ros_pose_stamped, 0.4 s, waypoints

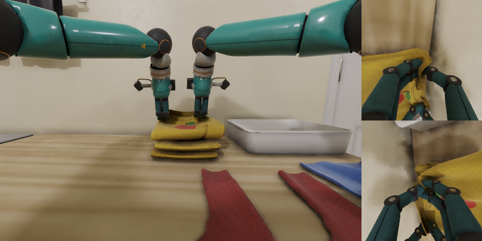R 736 -65 882, 53 0 -85, -85 1 -53, 0, tips 0 -4 143, 12 9 146, -12 -1 142. L 736 59 877, 52 0 -85, 85 1 52, 0, tips 0 7 143, 12 -7 145, -12 -6 144. Base. Head 0 9. Camera 185 0 940, 99 0 -15, 0 -100 0
right_pose: {position: {x: 0.7358, y: -0.0647, z: 0.8818}, orientation: {x: -0.677, y: 0.682, z: -0.192, w: 0.196}}
right_gripper: {position: 0.0000}
right_thumb: {thumb_x: 0.0000, thumb_y: -0.0036, thumb_z: 0.1431}
right_index: {index_x: 0.0115, index_y: 0.0086, index_z: 0.1462}
right_middle: {middle_x: -0.0115, middle_y: -0.0008, middle_z: 0.1423}
left_pose: {position: {x: 0.7363, y: 0.0595, z: 0.8772}, orientation: {x: 0.678, y: 0.683, z: 0.194, w: 0.192}}
left_gripper: {position: 0.0000}
left_thumb: {thumb_x: 0.0000, thumb_y: 0.0067, thumb_z: 0.1429}
left_index: {index_x: 0.0115, index_y: -0.0069, index_z: 0.1448}
left_middle: {middle_x: -0.0115, middle_y: -0.0061, middle_z: 0.1436}
base: {forward: 0.0000, left: 0.0000, turn_left: 0.000}
head: {pan: 0.000, tilt: 0.149}

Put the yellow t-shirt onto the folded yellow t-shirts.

right_pose: {position: {x: 0.7381, y: -0.0646, z: 0.8779}, orientation: {x: -0.678, y: 0.683, z: -0.191, w: 0.195}}
right_gripper: {position: 0.0002}
right_thumb: {thumb_x: 0.0000, thumb_y: 0.0103, thumb_z: 0.1346}
right_index: {index_x: 0.0115, index_y: -0.0084, index_z: 0.1382}
right_middle: {middle_x: -0.0115, middle_y: -0.0060, middle_z: 0.1398}
left_pose: {position: {x: 0.7378, y: 0.0594, z: 0.8731}, orientation: {x: 0.678, y: 0.683, z: 0.192, w: 0.191}}
left_thumb: {thumb_x: 0.0000, thumb_y: -0.0080, thumb_z: 0.1348}
left_index: {index_x: 0.0115, index_y: 0.0051, index_z: 0.1392}
left_middle: {middle_x: -0.0115, middle_y: 0.0028, middle_z: 0.1394}
base: {forward: -0.0001, left: 0.0001, turn_left: 0.000}
head: {pan: 0.000, tilt: 0.152}
